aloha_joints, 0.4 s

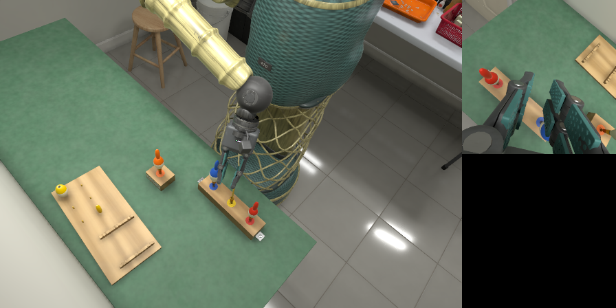R joints 119 11 73 113 -100 -63 84, 636 223 1008, 47 21 -86, 41 -91 0, 25. Torso joints 571. Base. Camera 1005 439 1735, -48 -30 -82, -67 73 13
[2.072, 0.186, 1.275, 1.979, -1.750, -1.091, 1.462, 0.22, 0.571, 0.000, 0.000, 0.000]

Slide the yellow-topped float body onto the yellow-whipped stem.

[2.062, 0.309, 1.225, 1.950, -1.749, -1.073, 1.369, 0.39, 0.571, 0.000, 0.000, 0.000]
